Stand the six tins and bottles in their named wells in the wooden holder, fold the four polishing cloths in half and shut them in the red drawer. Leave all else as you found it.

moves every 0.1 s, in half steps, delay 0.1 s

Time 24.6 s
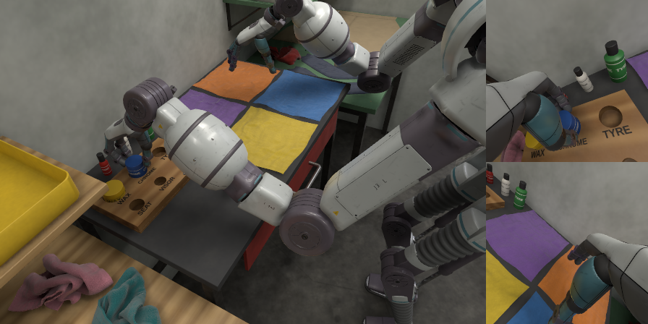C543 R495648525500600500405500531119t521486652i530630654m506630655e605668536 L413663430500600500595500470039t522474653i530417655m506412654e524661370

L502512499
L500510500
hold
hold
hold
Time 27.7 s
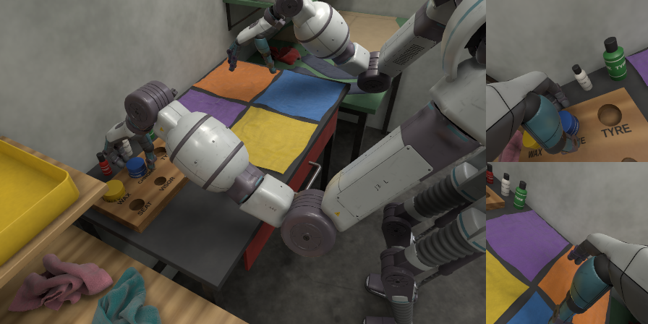C543 R495648525500600500405500531119t521486652i530630654m506630655e605668536 L413665430500600500595500470064t521484653i530400655m505400654e524661370

L500490500
L500482500
L500470500
L500462500
L500454500
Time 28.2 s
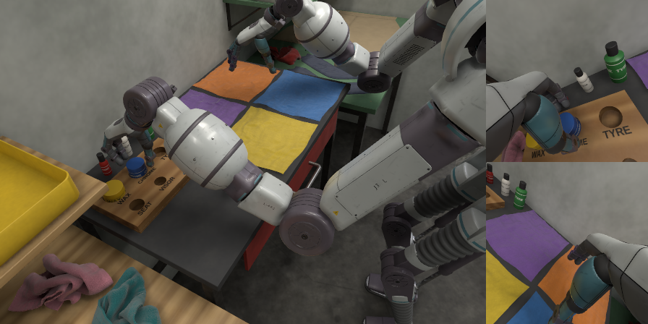C543 R495648525500600500405500531119t521486652i530630654m506630655e605668536 L413660430500600500595500470064t521484653i530400655m505400654e522660370

L502446499
L502438499
L504432499
L519444495
L538458493
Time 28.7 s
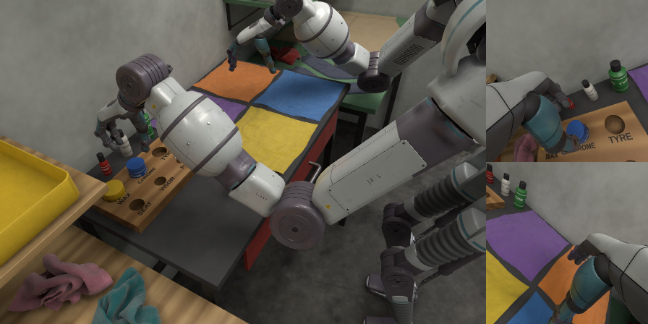C543 R495648525500600500405500531119t521486652i530630654m506630655e605668536 L414645430500600500596500470064t521484653i530400655m505400654e517655372

L559480487
L572490482
L579500482
L579502482
L581502483
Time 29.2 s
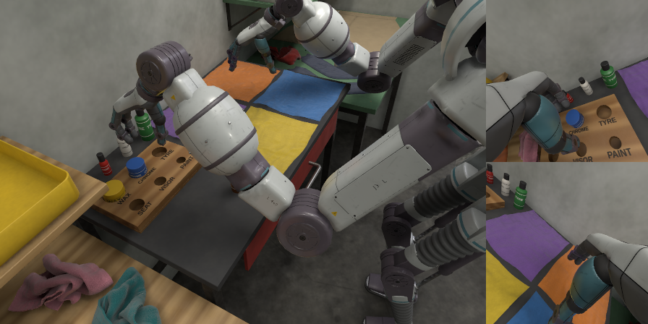C543 R495648525500600500405500531119t521486652i530630654m506630655e605668536 L431641426499600500596501471064t521484653i530400655m505400654e525662367

L581502483499502498500
L581502483
L581502482
L581500482
L579502484
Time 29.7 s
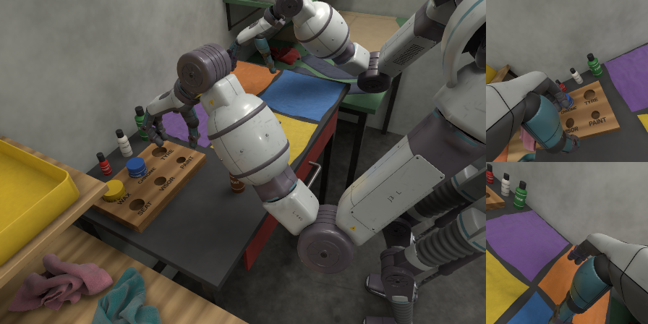C543 R495648525500600500405500531119t521486652i530630654m506630655e605668536 L449641422499600500595501470064t521484653i530400655m505400654e533668362

L581502483
L581502483
L581500482
L579502482
L571510485
